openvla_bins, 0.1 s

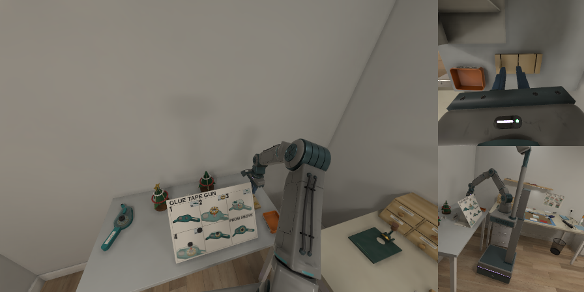R 202 269 891, -10 86 50, -35 -50 79, 22. Base. Camera 824, 0 -85 -53

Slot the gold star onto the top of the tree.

135 139 128 127 130 134 51 128 128 128
